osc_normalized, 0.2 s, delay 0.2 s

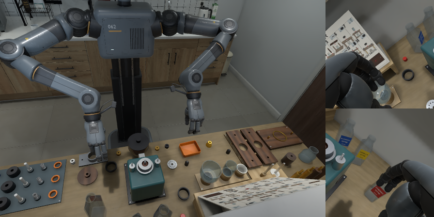R 543 -162 244, -1 0 -100, 100 3 -1, 74, tips 17 2 124, 28 92 125, 6 92 124, -13 40 67. L 530 229 294, 0 0 -100, -100 -2 0, 36, tips 17 -20 123, 26 -73 124, 6 -73 124, -13 -40 66. Base. Camera 1033 -77 915, -70 23 -68, 24 97 8

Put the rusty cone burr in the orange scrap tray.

[0.111, 0.272, -0.013, 0.000, 0.000, 0.000, -0.54, 0.000, 0.000, 0.000, 0.000, 0.000, 0.000, 0.000, 0.000, 0.000, 0.000, 0.000, 0.000, 0.000, 0.000, 0.000, 0.000, 0.000, 0.000, 0.24, 0.000, 0.000, 0.000, 0.000, 0.000, 0.000, 0.000, 0.000, 0.000, 0.000, 0.000, 0.000, 0.000, 0.000, 0.000]
